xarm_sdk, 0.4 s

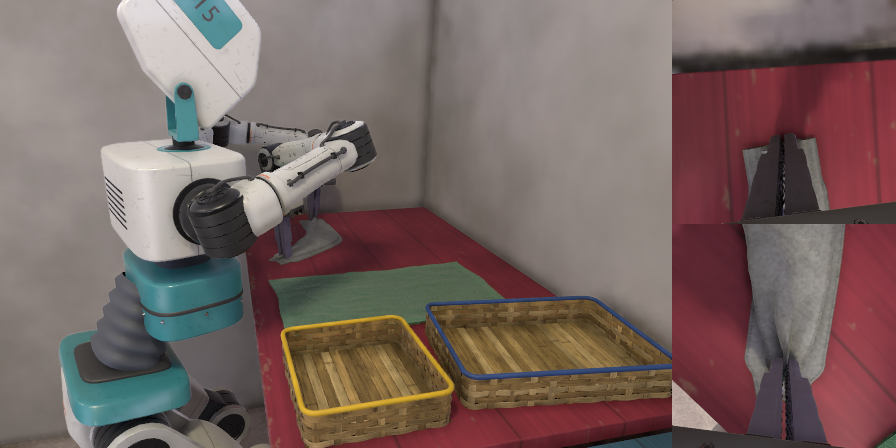R 346 123 19, 10 3 -99, 29 -96 0, 5. L 582 372 20, 6 21 -98, 96 -28 0, 3. Base. Camera -214 -953 474, 53 79 -30, 83 -56 0
right.set_servo_cartesian([345.9, 123.1, 18.6, -180.0, -5.9, 16.7])
right.set_gripper_position(30)
left.set_servo_cartesian([582.4, 371.7, 19.8, 180.0, -12.4, 73.6])
left.set_gripper_position(21)
base.move(0.0, 0.0, 0.0)

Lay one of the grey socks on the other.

right.set_servo_cartesian([342.0, 121.8, 16.7, -180.0, -5.9, 16.7])
right.set_gripper_position(317)
left.set_servo_cartesian([583.5, 376.1, 18.0, 179.9, -12.3, 74.1])
left.set_gripper_position(302)
base.move(-0.1, 0.0, 0.0)
